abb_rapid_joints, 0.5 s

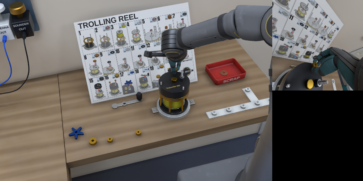R joints 26 35 52 107 -78 53 101, 532 75 962, 0 1 -100, 85 -53 -1, 10, tips 11 28 104, 20 51 105, 5 50 104. Torso joints 579. Base. Camera -220 350 1658, 70 -13 -70, -23 -97 -6
MoveAbsJ [26.0,34.7,52.4,106.6,-78.3,53.1,101.0], vmax, fine, tool0;
g_MoveTo 10.2;
Set_thumb [10.8,27.8,104.0];
Set_index [20.0,50.9,104.7];
Set_middle [4.5,50.2,104.4];
Set_torso [578.6];
Set_base [0.0,0.0,0.0];

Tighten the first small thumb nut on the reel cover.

MoveAbsJ [2.6,54.6,40.8,67.0,-58.8,97.9,139.9], vmax, fine, tool0;
g_MoveTo 0.0;
Set_thumb [14.6,42.6,99.2];
Set_index [19.1,44.6,103.2];
Set_middle [4.5,45.4,102.4];
Set_base [0.1,-0.2,0.0];
